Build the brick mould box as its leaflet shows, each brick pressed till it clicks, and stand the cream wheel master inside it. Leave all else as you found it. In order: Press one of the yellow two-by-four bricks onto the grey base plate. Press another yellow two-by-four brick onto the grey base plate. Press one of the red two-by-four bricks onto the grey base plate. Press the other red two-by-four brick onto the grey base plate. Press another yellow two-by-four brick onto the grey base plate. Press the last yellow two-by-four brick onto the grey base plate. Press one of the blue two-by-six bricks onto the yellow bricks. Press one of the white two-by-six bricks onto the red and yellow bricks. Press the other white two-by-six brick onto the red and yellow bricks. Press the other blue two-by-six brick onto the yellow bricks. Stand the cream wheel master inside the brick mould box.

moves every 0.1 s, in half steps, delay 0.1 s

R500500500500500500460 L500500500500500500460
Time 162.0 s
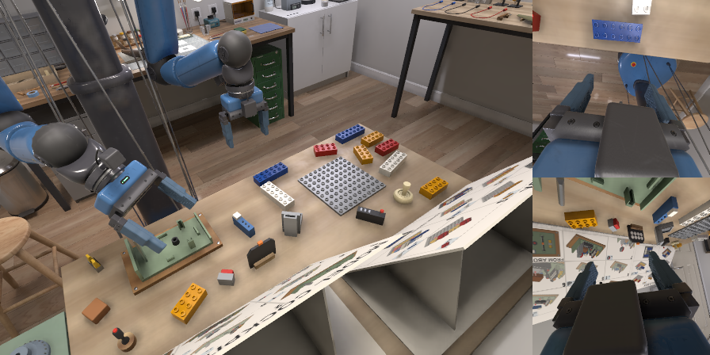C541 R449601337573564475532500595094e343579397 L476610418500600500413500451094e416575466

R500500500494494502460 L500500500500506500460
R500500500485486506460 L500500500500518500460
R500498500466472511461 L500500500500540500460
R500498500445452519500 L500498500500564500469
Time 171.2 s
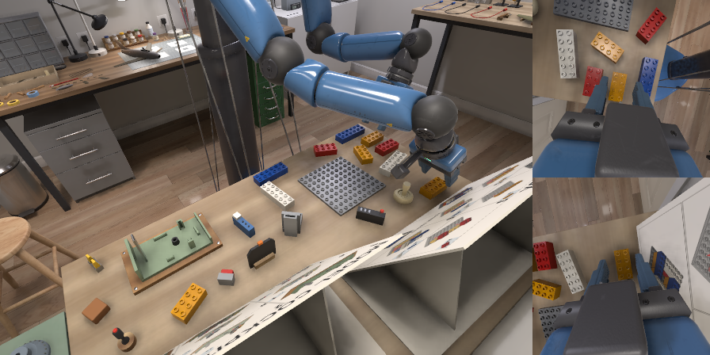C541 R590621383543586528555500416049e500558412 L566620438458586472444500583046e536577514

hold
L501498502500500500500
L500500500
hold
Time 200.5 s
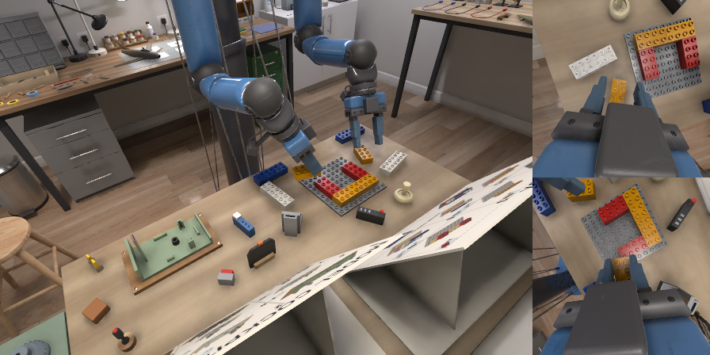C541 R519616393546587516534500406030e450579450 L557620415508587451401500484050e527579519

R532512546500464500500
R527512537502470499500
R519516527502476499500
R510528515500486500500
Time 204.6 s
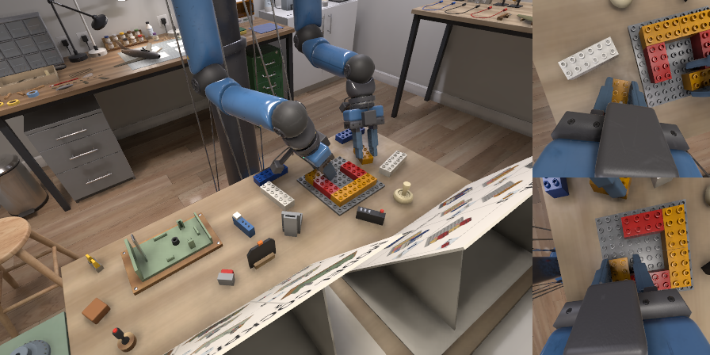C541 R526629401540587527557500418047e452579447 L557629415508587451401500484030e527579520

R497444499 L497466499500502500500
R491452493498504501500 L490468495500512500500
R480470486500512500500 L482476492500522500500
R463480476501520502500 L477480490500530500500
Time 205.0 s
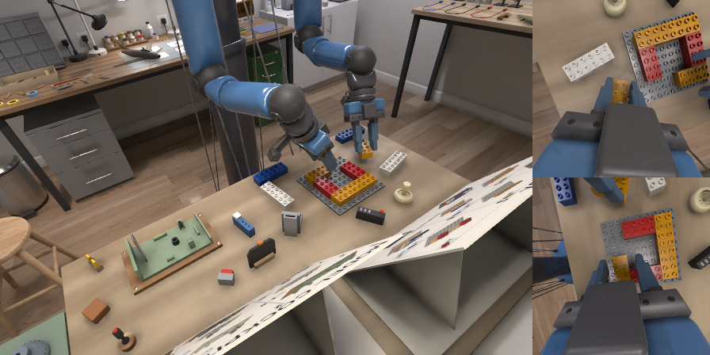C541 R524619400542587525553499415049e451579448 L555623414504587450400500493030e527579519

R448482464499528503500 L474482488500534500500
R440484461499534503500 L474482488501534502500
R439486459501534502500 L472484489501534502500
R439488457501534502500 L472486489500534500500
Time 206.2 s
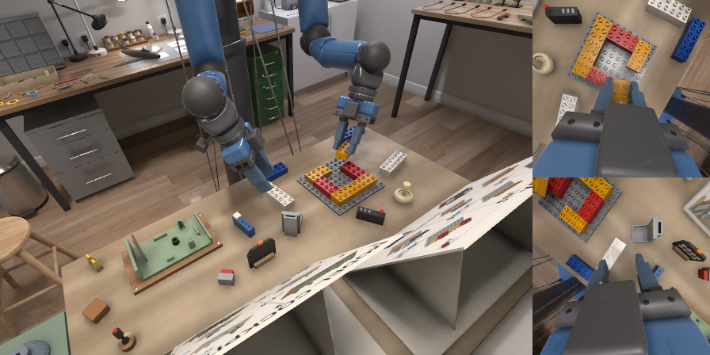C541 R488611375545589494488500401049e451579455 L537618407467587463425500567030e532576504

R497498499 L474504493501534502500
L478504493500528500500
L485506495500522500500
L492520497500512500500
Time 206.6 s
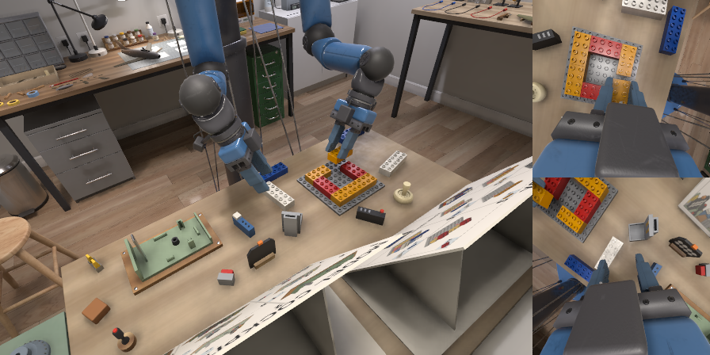C541 R488611375545589494487500401049e451579455 L532619406460587470441500580030e533575500

R500500500 L498534501
L501530502499500498500
L501520502
L501520502
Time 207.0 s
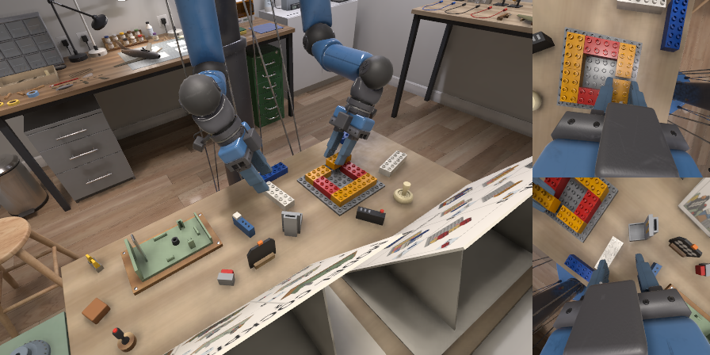C541 R488611375545589494487500401049e451579455 L531623405459587471444501583030e533574498

hold
hold
hold
hold
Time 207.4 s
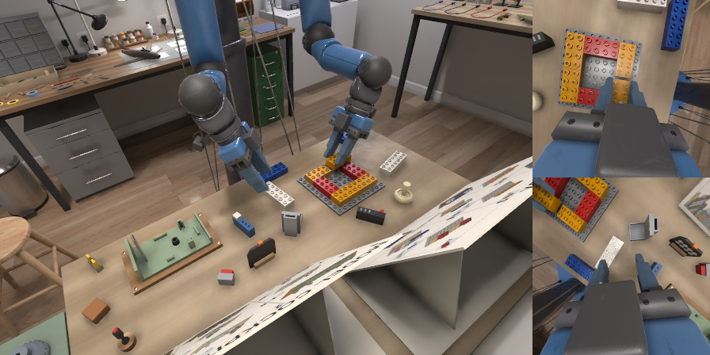C541 R488611375545589494487500401049e451579455 L531623405459587471444501583030e533574499

hold
R502502495
R504502494
hold
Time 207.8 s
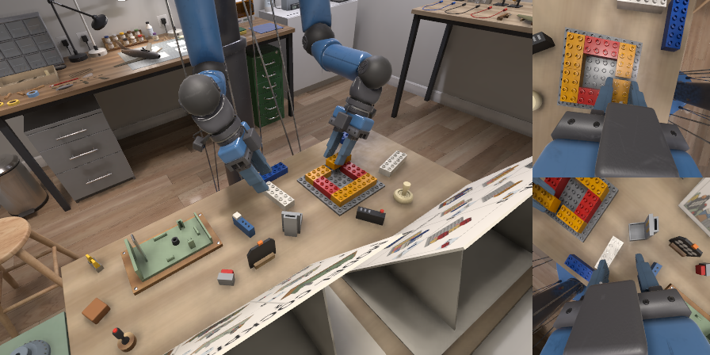C541 R488611375545589494487499401049e451579455 L531623405459587471444502583030e533574499

hold
hold
L499524503505498502500
L496530506506498504500
L494536507507498506500
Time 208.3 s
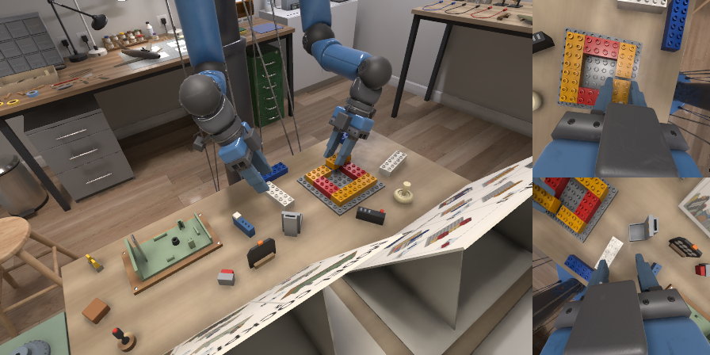C541 R488611375545589494487499401049e451579455 L531623405459586471443501582031e533574499

L493538509
L493534511
L496530512508500503500
hold
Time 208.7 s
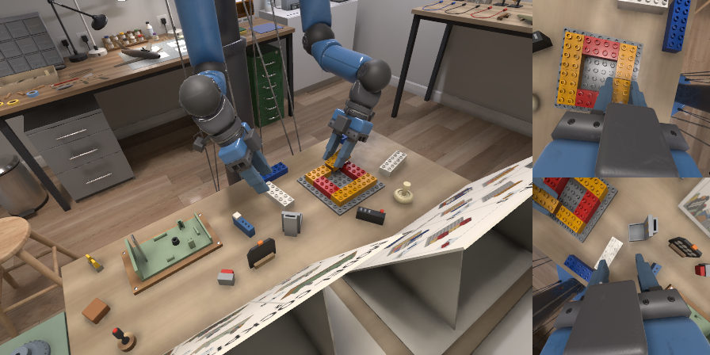C541 R488611375545589494487500401049e451579455 L531625405458586470443501582031e533574499

hold
L494530513502498512500
L495532515499498520500
L494534517498498524500
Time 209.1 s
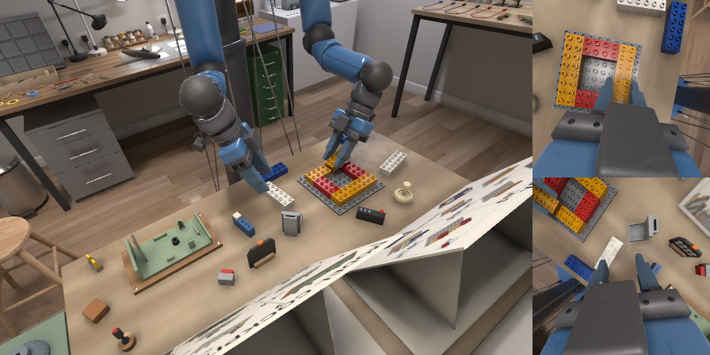C541 R488611375545589494487500401049e451579455 L531624405452581466443501582030e533575500

L494538517500498523500
L492540518500498523500
L491544521500500523500
L492540518500500522490
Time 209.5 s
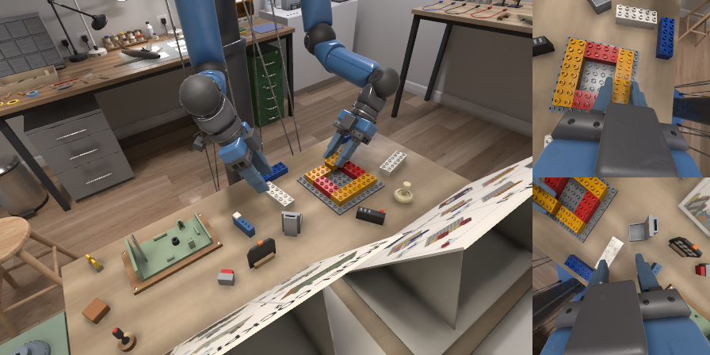C541 R488611375545589494487499401049e451579455 L531624405442571460442500582032e534575502

L490542519503500520490
L490544519508500514490
L501502497503500497500
L500504496
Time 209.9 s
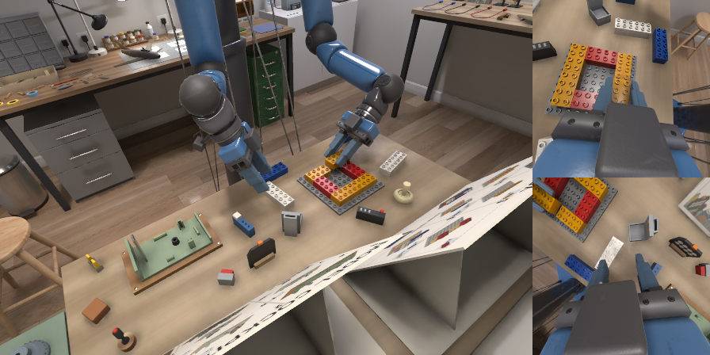C541 R488611375545589494487500401049e451579455 L531624406437563456443500582031e535576503

hold
hold
hold
L501486504
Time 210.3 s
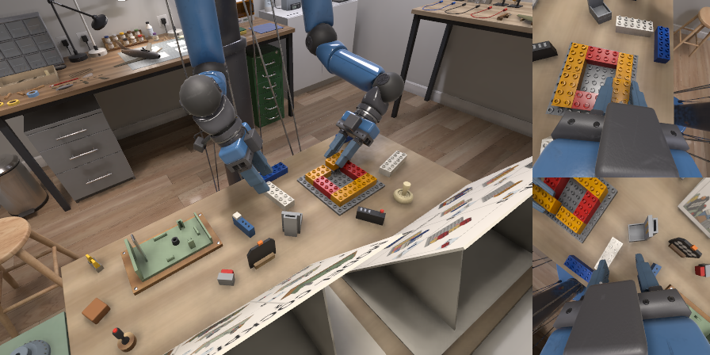C541 R488611375545589494487500401049e451579455 L531624405437564456443500582031e535575503

L506470504
L524474512498500501500
L542488525497500503500
L558498536496500506500
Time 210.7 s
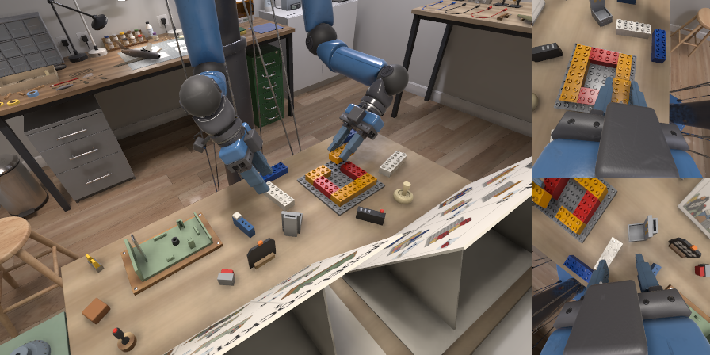C541 R488611375545589494487500401049e451579455 L536619408437563456442500582031e536576505

L568504543496502506500
L565518542495502504500
L556530534497500503500
L536540521499500503500
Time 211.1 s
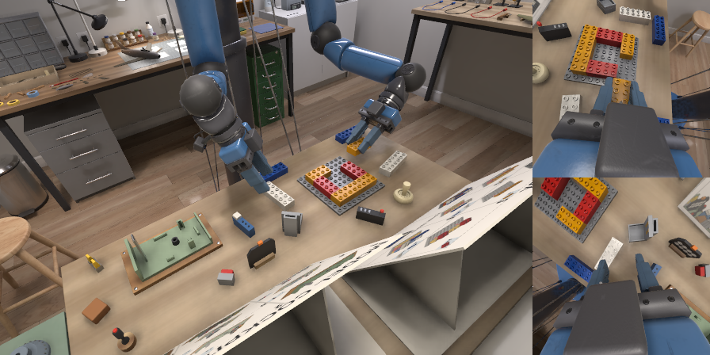C541 R488611375545589494487500401049e451579455 L550623417434559454443500582031e540575506

L514542508
L503532503
L500520500
L500510500
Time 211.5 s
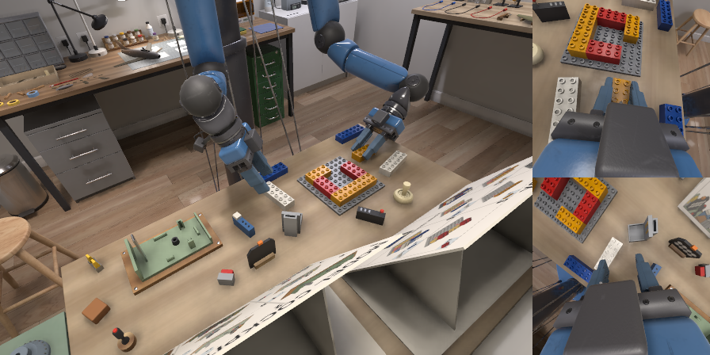C541 R488611375545589494487500401049e451579455 L552630418433559454443500582031e542575505

hold
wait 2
L500506500500500500515
hold
hold
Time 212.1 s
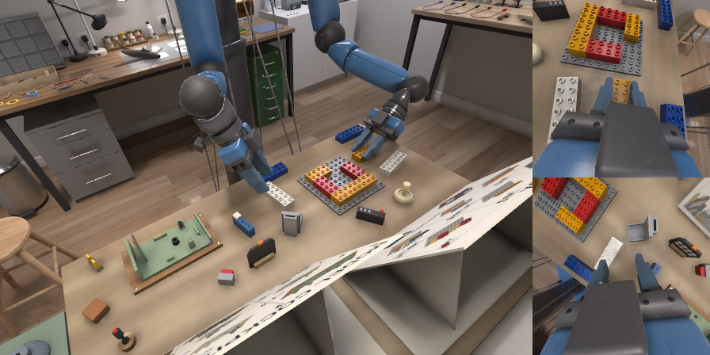C541 R488611375545589494487500401049e451579455 L552630418433559454443500582031e543575504

hold
hold
hold
L498480501500500500504
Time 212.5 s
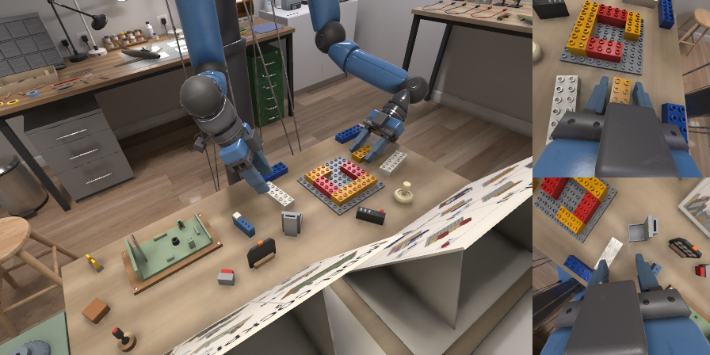C541 R488611375544589494487500401049e451579455 L552631418433559454443500582046e543575504

L498448501
L498444501501500497500
L500466500504500494500
L500486500508500488500
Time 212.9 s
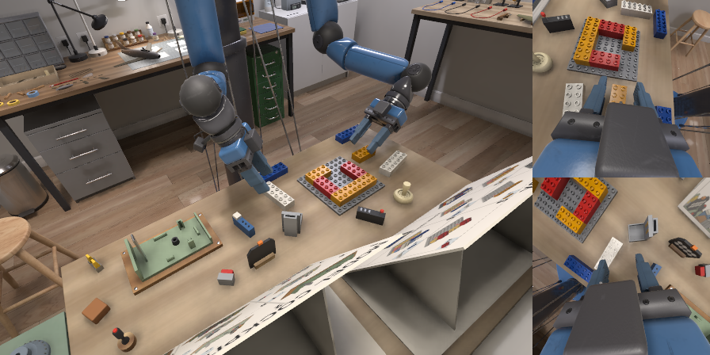C541 R488611375545589494487500401049e451579455 L552621418435561455443500582050e541575506

L500494500513500482500
L499498498515500477500
L499500498516500475500
L498502501518500474500
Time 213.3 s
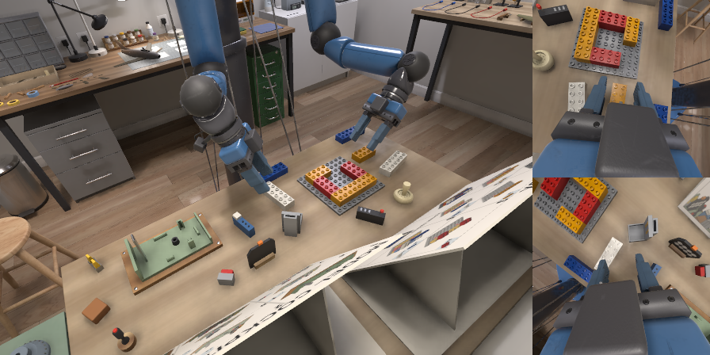C541 R488611375544589494487500401049e451579455 L552620418446575462443500582050e539576506

L498504501519500476500
L500504500514500480500
L502502499508502486500
L500502500504502494500
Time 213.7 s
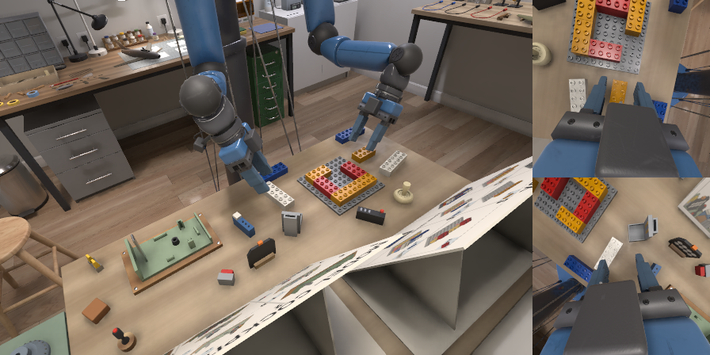C541 R488611375545589494487500401049e451579455 L552621418459586471443500582050e537576504

hold
hold
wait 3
L498502501
hold
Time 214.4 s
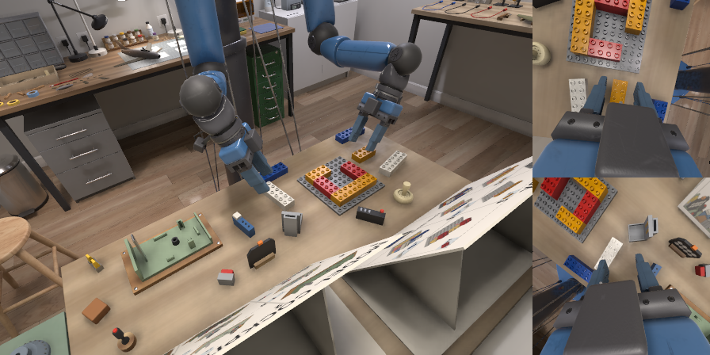C541 R488611375545589494487500401049e451579455 L552621418459587472444500583050e537575504

hold
hold
L500510500
L500524500502500499489
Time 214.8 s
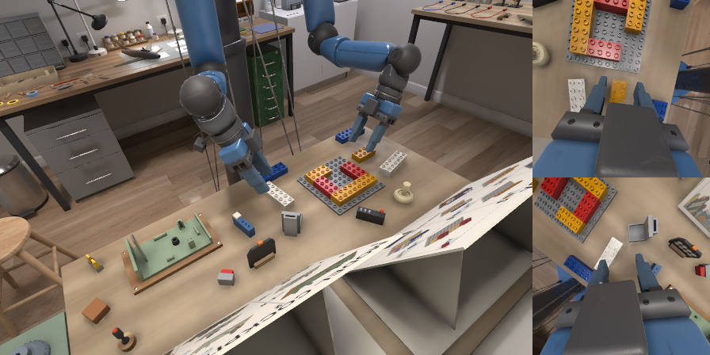C541 R488611375545589494487500401049e451579455 L552622418459587472444500583050e537575504

L501530502
L503528501
L501522502
L500516500
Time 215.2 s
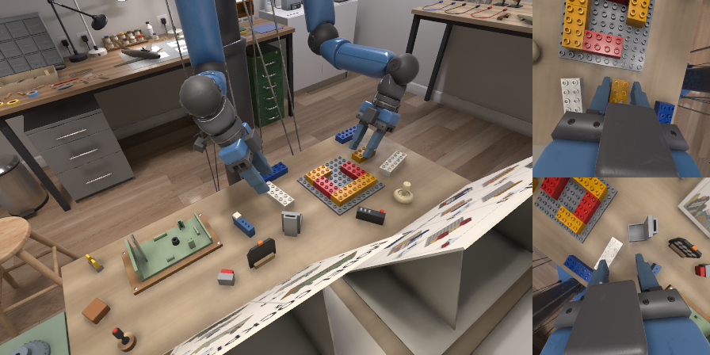C541 R488611375544589494487500401049e451579455 L552628418459587473444500583039e537575504

hold
hold
L500500500500500500481
hold
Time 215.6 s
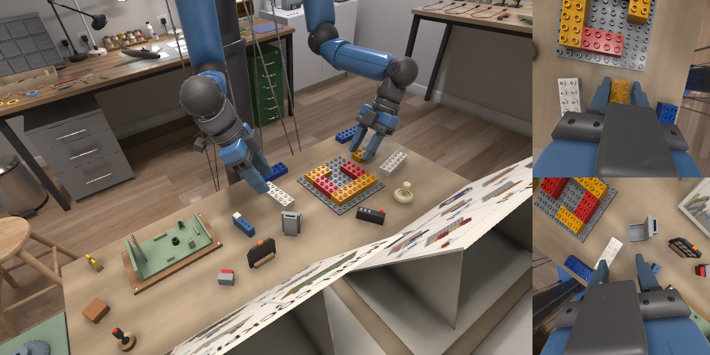C541 R488611375545589494487500401049e451579455 L552630418459587473444500583031e537575504

hold
hold
L500496500500500500490
R500500500 L498476501
L492456497
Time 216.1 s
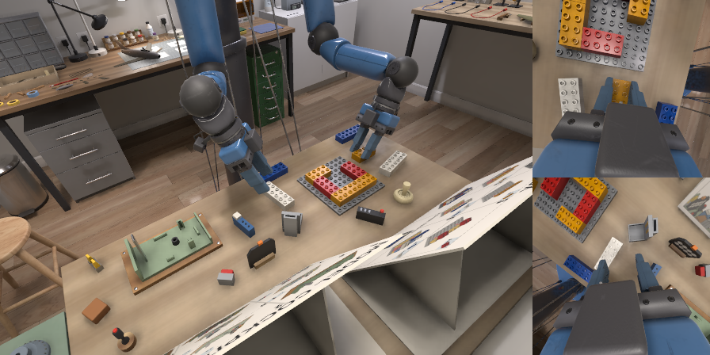C541 R488611375544589494487500401049e451579455 L552629418459587473444500583030e537575504

L476454488
L455462478
L440474471
L432486466
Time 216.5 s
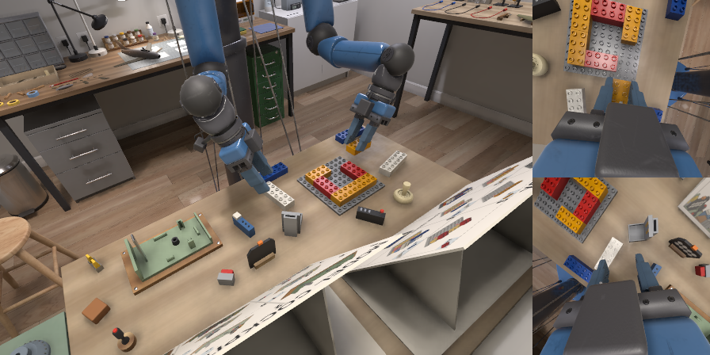C541 R488611375544589494487500401049e451579455 L545620415459587473444500583030e536575503

L434500467
L443512473
L463524482498498501500
L485532493
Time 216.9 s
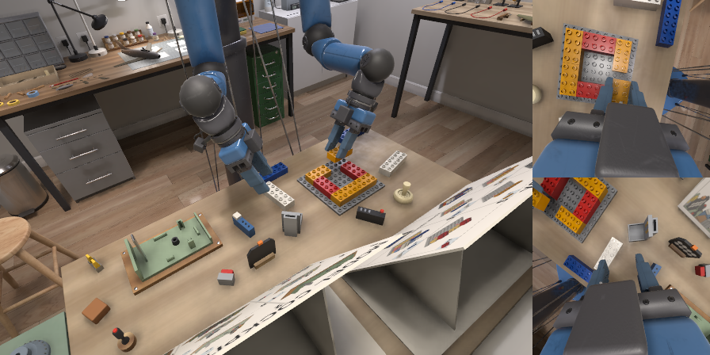C541 R488611375544589494487500401049e451579455 L531621408459587473444500583030e533575500

L497528499
L500518500
L500508500
hold
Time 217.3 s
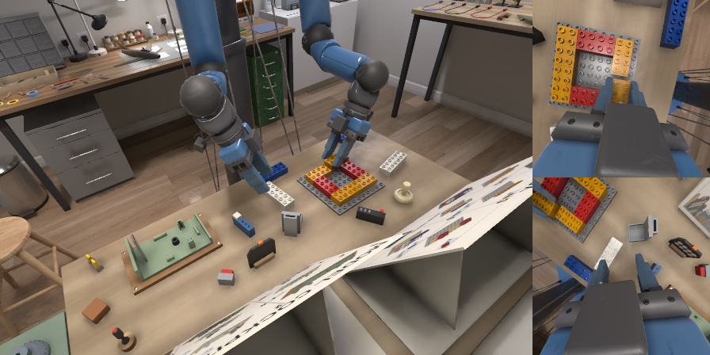C541 R488611375544589494487500401049e451579455 L531626407459587472443500582030e532575501

hold
L498502494
L498504488502502499500
L498502488
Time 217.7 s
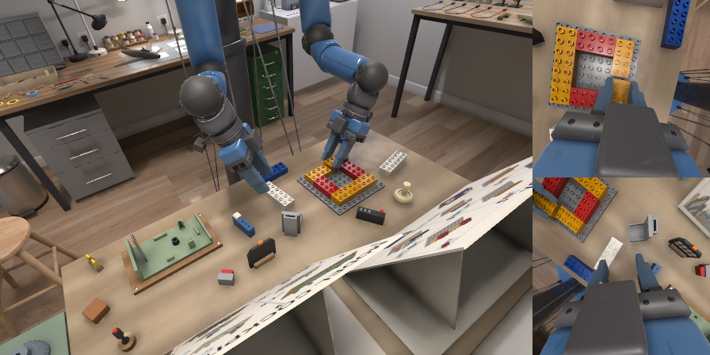C541 R488611375545589494487500401049e451579455 L530627406459587472443500582030e532575500

L500500494500500500500
L499502498
L500506500
L501514502
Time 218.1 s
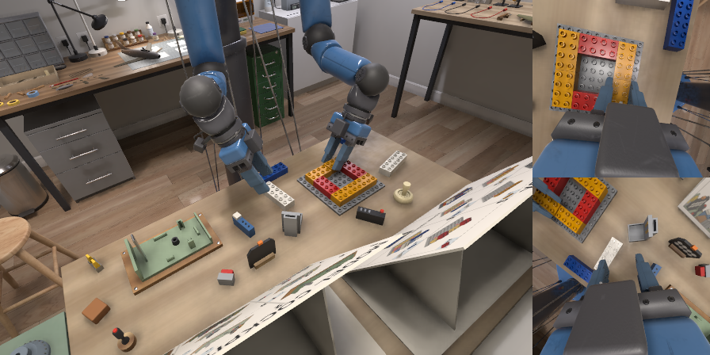C541 R488611375545589494487500401049e451579455 L530627405459587473444500583030e532574498

L501522502
L501530502
L501536502502500499500
L501538502
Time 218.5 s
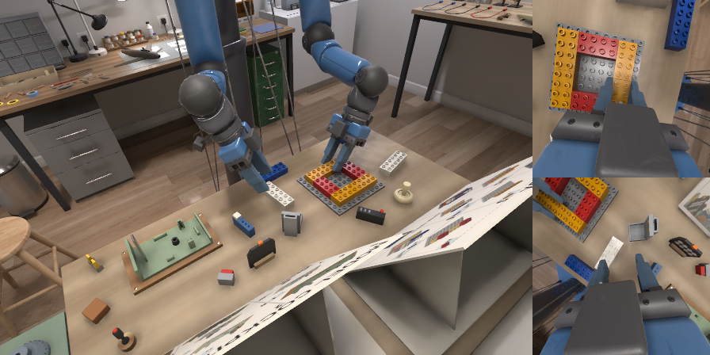C541 R488611375545589494487499401049e451579455 L530628405459587472444500583030e533574498

L501540502
L501538502
hold
hold
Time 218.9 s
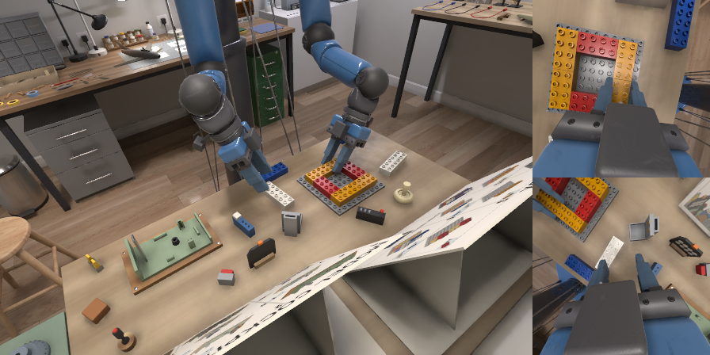C541 R488611375545589494487499401049e451579455 L530629405458586471444501583030e533574498

L501524502503500497500
L501512502501500497500
L501506502
L500502500502500499510
L500500500
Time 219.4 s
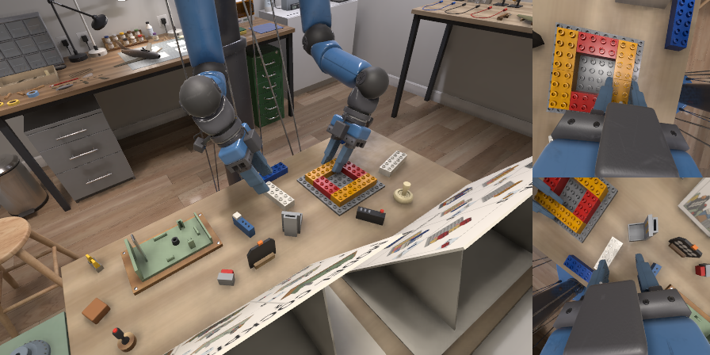C541 R488611375545589494487500401049e451579455 L530629405458586471444501583030e533575499

hold
hold
hold
hold
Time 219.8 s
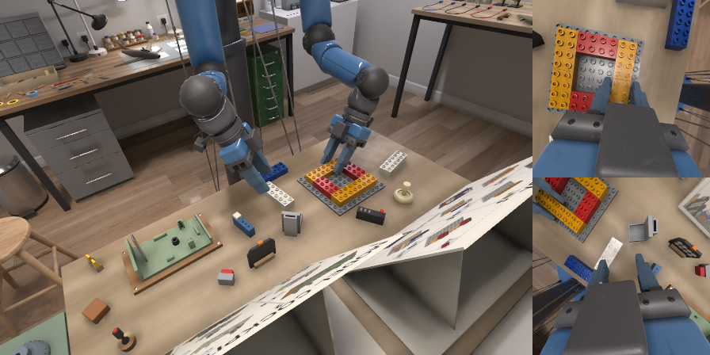C541 R488611375545589494487500401049e451579455 L530629405458586471444500583040e533575499

L500496500500500500510
L500470500
L496448501
L481458501
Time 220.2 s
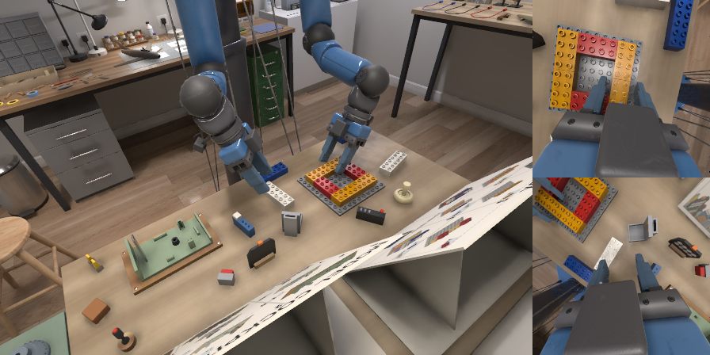C541 R488611375544589494487500401049e451579455 L530624405458586471444500583050e532575499

L461480500
L435492499499498503500
L411494497497498503500
L401496497497498503500
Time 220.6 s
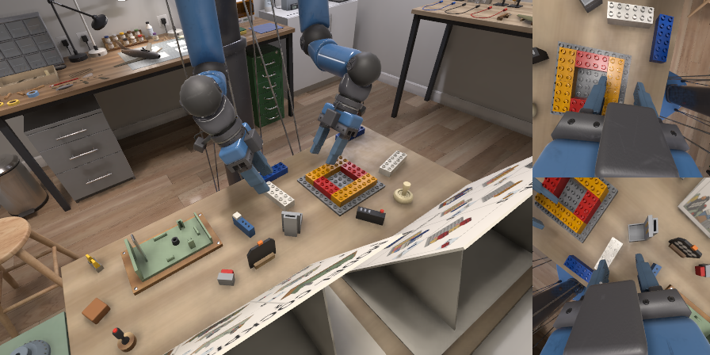C541 R488611375544589494487500401049e451579455 L521620405458586471443500582050e530575500

L401498497498498505500
L403500498498498505500
L409502498498498505500
L434504499
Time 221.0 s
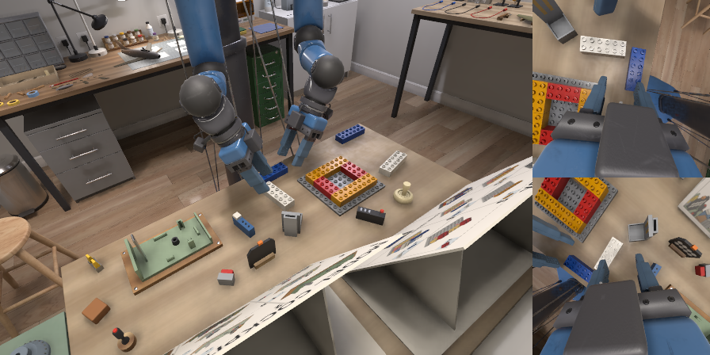C541 R488611375544589494487500401049e451579455 L499619404456584468442500581050e525576502

L461506500499500503500
L483502500
hold
hold
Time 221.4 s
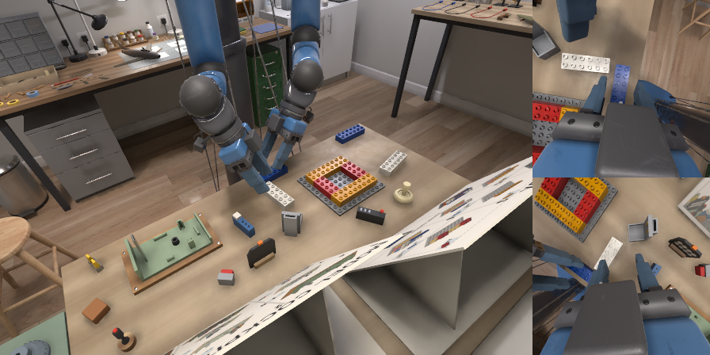C541 R488611375545589494487500401049e451579455 L489620404455583467441500581050e522576503

hold
L497514499
L496528500500500500489
L496532500
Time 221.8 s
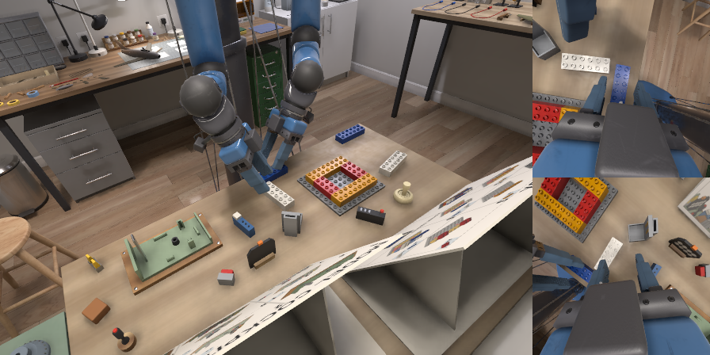C541 R488611375544589494487500401049e451579455 L489622404455583467441500581050e522576503

L497532499
L498526501
L500518500
L500508500
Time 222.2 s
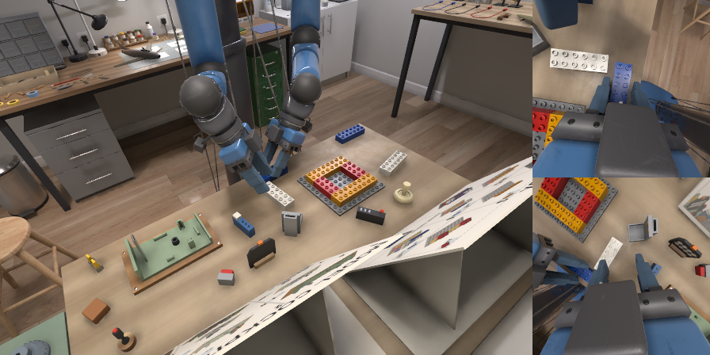C541 R488611375544589494487500401049e451579455 L488629404455583468442500581039e522576502

L500502500
hold
L500500500500500500480
hold
hold
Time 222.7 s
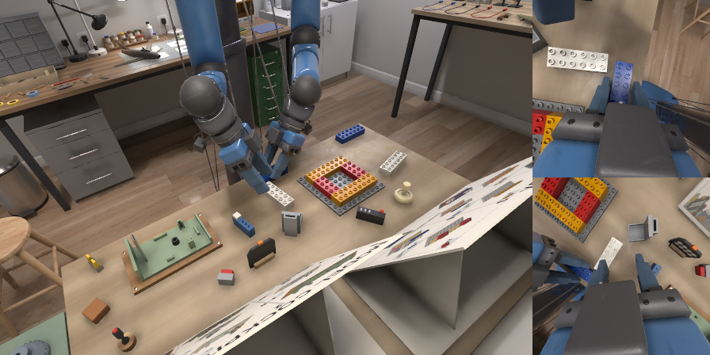C541 R488611375545589494487500401049e451579455 L488630404455583467441500581039e522576502

hold
hold
hold
R501500502501502502500 L503484501
R501502502500506504500 L502458499
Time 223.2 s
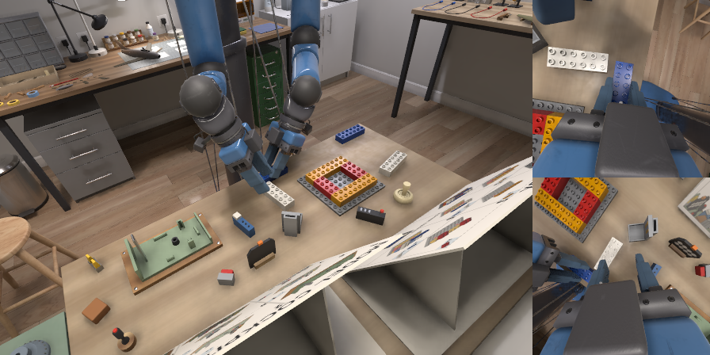C541 R488611375545589494487500401049e451579455 L488630404455583467441500581030e522576502

R502504506502512510500 L516450492
R504506509504520516500 L542456480
R506508511504526518500 L565470469500502500500
R506508511504530518500 L579484461
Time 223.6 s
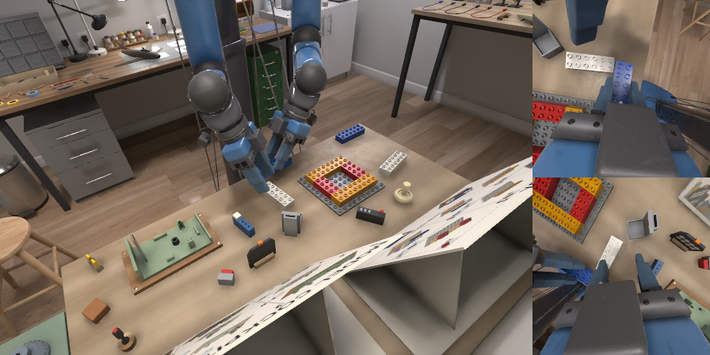C541 R488612376537593491478500403049e450579456 L493620402455583467441500581030e523575501

R507508512506530515500 L585492459
R507510512505528513500 L585496459
R509510512503528507500 L585500459500502500500
R509510514503530501500 L588502460
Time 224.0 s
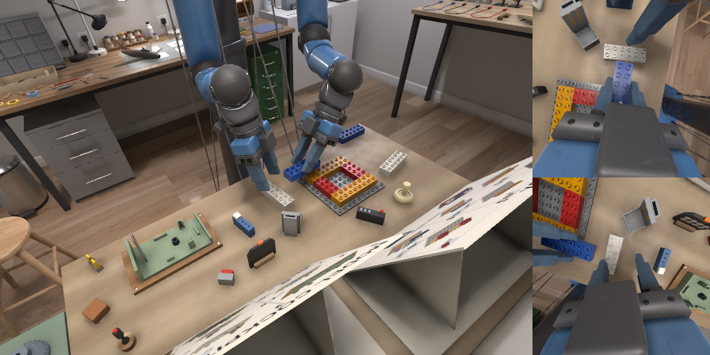C541 R490614378523597488456499410049e448578457 L511618393454583468442500582030e529572491

R511512513499530498500 L585502459
R511514511496528495500 L583504460499500498500
R511514511495528493500 L569504468
R511514511493528492500 L543504479
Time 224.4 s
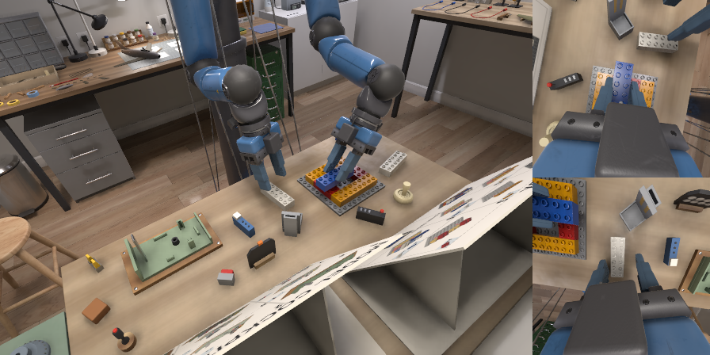C541 R492617381521596483437500422049e445578461 L530619384454583468443500582030e537565479

R510514509493524492500 L522508490
R505516507495516493500 L507512497
R503512503 L502510499
R500506500497502499500
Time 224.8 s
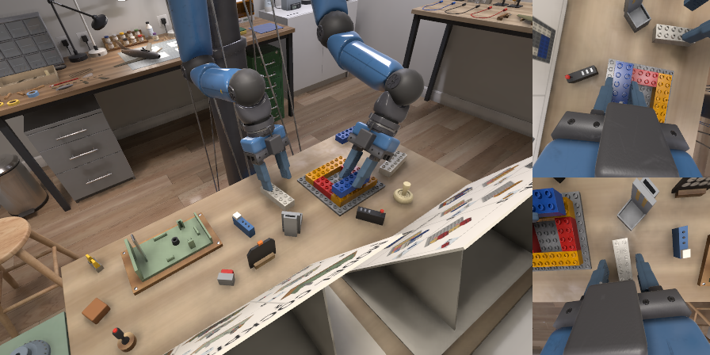C541 R494620383522594475424500435049e441576466 L537621381454583468443500582030e540562475

L500500500
R500498500500500500500
hold
hold
